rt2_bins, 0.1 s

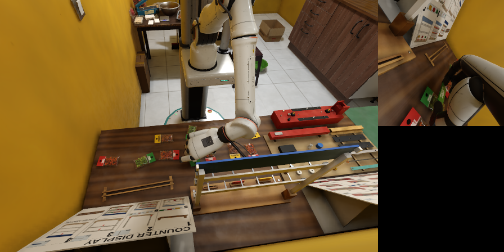R 587 -128 42, -26 -21 -94, 26 -96 14, 28, tips 23 32 156, 23 100 156, 9 62 97, -14 58 86, -31 57 78. Base. Camera 940 -200 743, -60 9 -79, 13 99 1

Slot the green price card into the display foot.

0 135 130 129 129 114 126 208 128 128 128 128 128 128 128 128 128 128 128 128 128 128 128 128 128 128
